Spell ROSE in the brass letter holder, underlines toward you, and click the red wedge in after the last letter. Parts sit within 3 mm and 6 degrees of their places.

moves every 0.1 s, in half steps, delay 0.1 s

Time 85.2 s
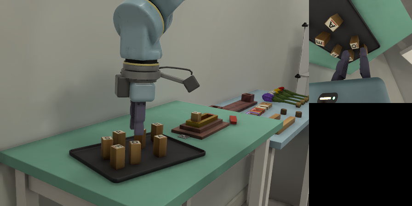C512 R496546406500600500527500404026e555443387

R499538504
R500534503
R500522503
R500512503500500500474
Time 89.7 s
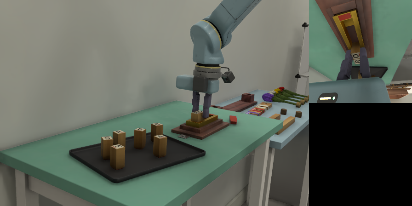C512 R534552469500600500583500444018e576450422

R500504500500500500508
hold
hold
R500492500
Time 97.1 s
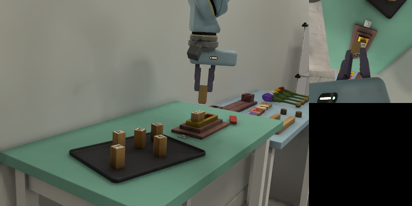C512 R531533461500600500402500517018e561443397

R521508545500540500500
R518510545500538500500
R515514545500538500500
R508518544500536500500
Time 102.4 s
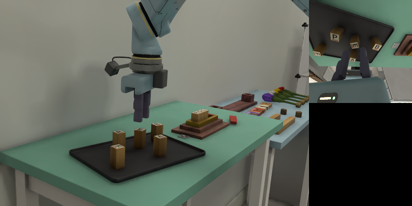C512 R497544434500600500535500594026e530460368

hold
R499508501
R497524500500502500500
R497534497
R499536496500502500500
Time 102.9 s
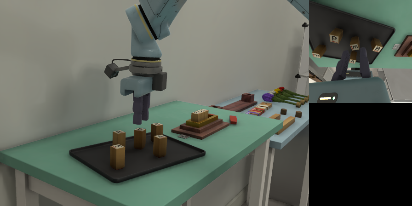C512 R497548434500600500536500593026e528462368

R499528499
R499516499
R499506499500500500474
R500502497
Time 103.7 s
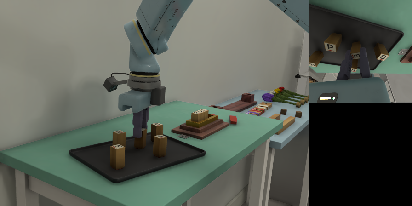C512 R497553433500600500537500593018e526464368

hold
R500486500
R500468500500498500500
R503450506500486500500
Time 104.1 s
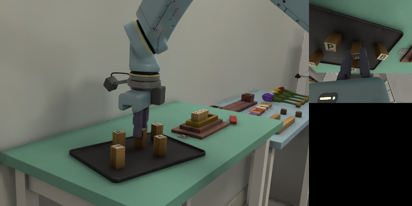C512 R497551433500600500537500593018e528463367

R510442513500472500500
R519440521500464500500
R525444529500462500500
R532456539500462500500
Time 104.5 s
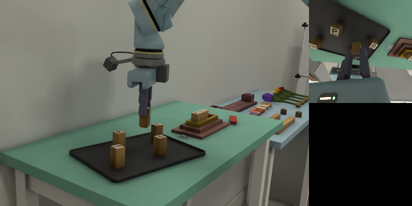C512 R500539437500600501516500599018e535455371

R538466545500462500500
R542476549500462500500
R545484551500460500500
R543492553500460500500
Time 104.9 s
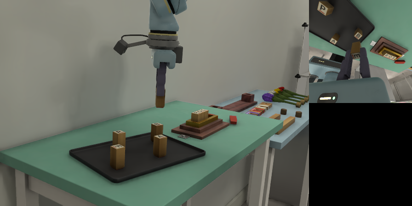C512 R508532447500600500486500599018e542450381

R543498553500462500500
R546502553501462499500
R546506553500462500500
R545510551500462500500
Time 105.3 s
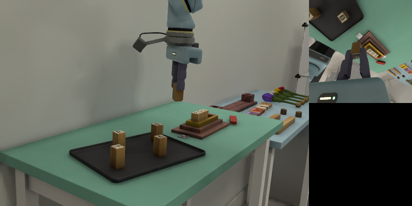C512 R517532458500600500458500591018e547449391

R546512553500462500500
R545514551500462500500
R542516551500462500500
R542520549501462501500
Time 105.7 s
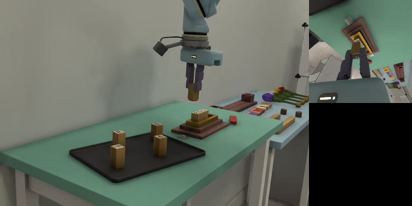C512 R527535470500600500434500575018e552451401

R542520549501464501500
R535516539500474500500
R522512526501486499500
R512506514
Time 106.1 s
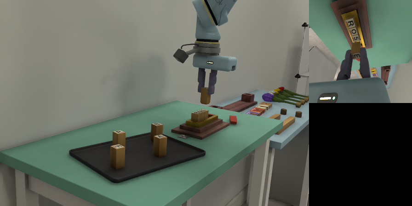C512 R535538479500600500418500558018e555453409

R504502504
hold
hold
R500512497499500501500
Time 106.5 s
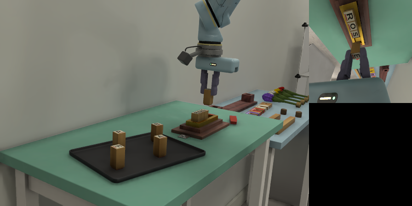C512 R536539480500600500418500557018e555453409

R499526496
R500534497
R499534499
R499532499
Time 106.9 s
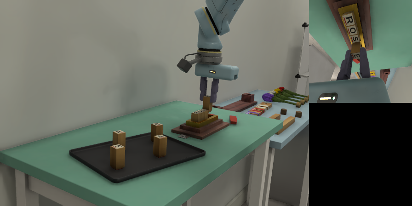C512 R536545479500600500418500557018e554455411

R497526497
R500524497
R500522497
R500516500
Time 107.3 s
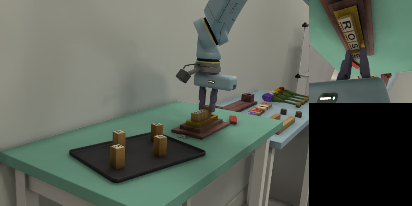C512 R536551479500600500418500557018e552457412

R500510500
R500506500
hold
hold
R500504500499500501510
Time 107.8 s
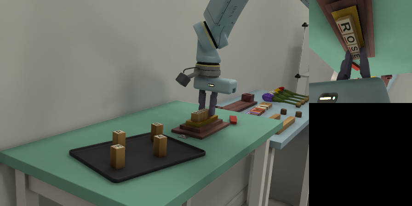C512 R536552479500600500418500557018e552457413

R500504500499500501508
hold
hold
R499492499
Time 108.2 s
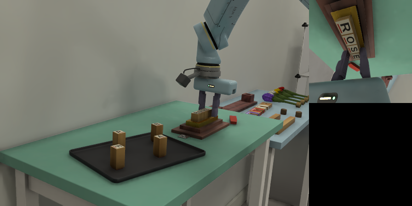C512 R535553479499600499418500557026e552458413

R497482500
R501474504496498501503
R509470511487492507500
R519476518479486513500
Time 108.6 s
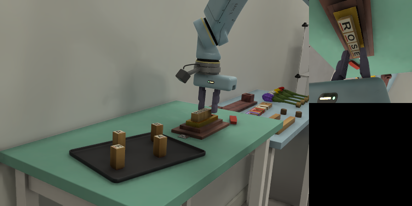C512 R536548480497600495416500555029e555456414

R527488526475482517500
R530498529472482518500
R532504528471482516500
R532508528469480515500
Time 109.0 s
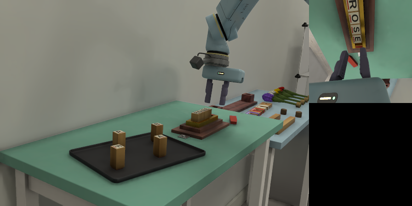C512 R541546485488597477410500545029e565462428

R533510529469480515500
R533510526468482513500
R533510526466482512500
R533514526468480511500
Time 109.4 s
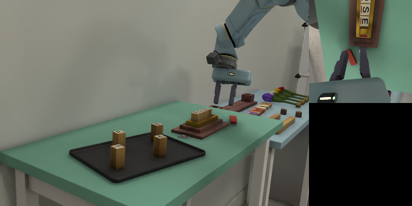C512 R548548491485586452405500531029e573477444

R530514523469482509500
R527512521472484506500e542594554
R524512518479488505500
R520512517485492505500
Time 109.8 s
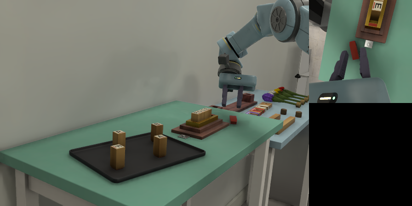C512 R554551496488573433402500518029e581496455

hold
R501504501
hold
hold
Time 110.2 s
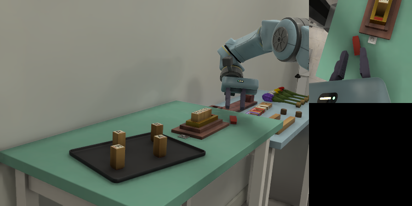C512 R556552498489569429401500516029e583501457

R499514499
R497528497
R499532499
R501526499
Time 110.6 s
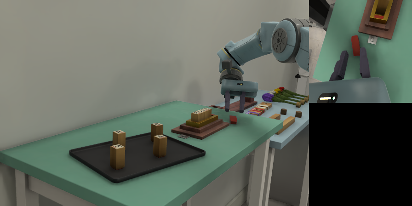C512 R556556498489569429401500516029e582503457

R503518500
R503510500500500500471
hold
R503500500
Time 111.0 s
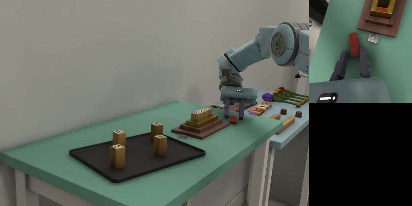C512 R556559498489569429401500516021e582504458

hold
hold
hold
R500490500504500499500
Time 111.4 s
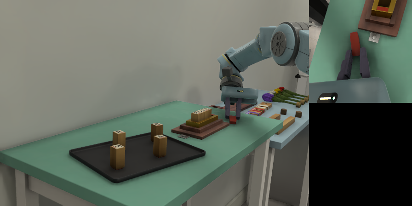C512 R557559498489569429401500516017e582503458

R499478501510502498500
R496472501521506495500e484430473
R496472501532510492500e475406462
R492470500537512491500
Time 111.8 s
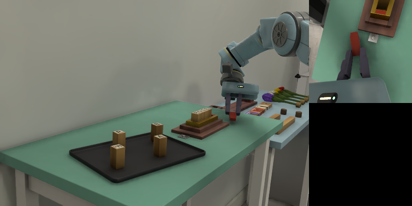C512 R556555498488577437402500519017e579490453

R492470500538512492500
R490474499537510491500
R490474496537510488500
R487478493537510488500
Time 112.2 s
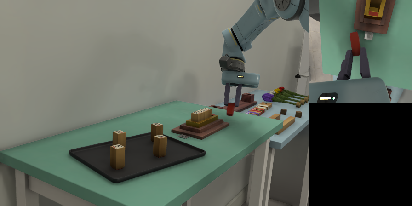C512 R555549497489592463404500527017e574471441

R486478492537510488500
R484478490535510487500
R484480490534510485500
R483482489535512484500
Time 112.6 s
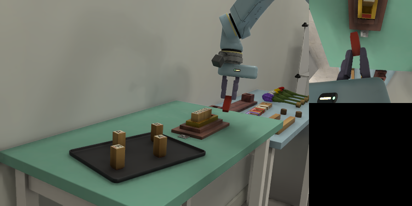C512 R551544495496599489406500535017e568459427

R481484488535512484500
R481484485535510484500
R481486485535510484500
R481486485534510482500
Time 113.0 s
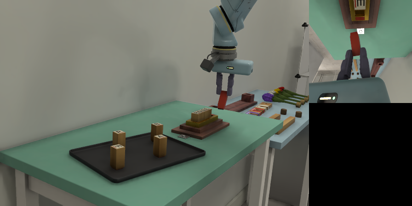C512 R548540492507598516409500542017e560452413

R480490483532512481500
R481490482534512480500
R481492482534512480500
R481492482534510480500
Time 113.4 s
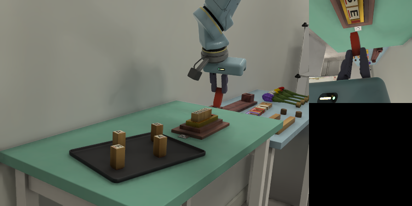C512 R544538489522590539413500550017e546453398

R481494482531510480500
R480498481526510481500
R481506482522508485500
R487516488514504491500
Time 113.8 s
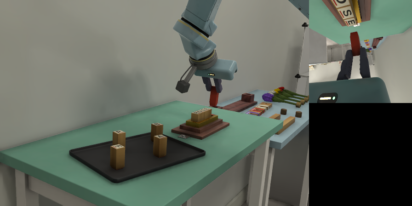C512 R540537485537575555417500556017e531462384

R497524494504502496500
R499518499
hold
hold
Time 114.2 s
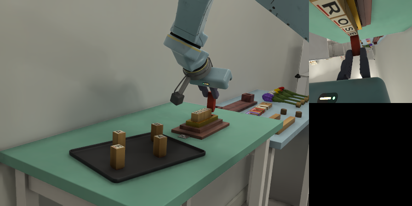C512 R538540483540572557418500557017e528466383

hold
R497502494
R494506492500498500500
R494510494
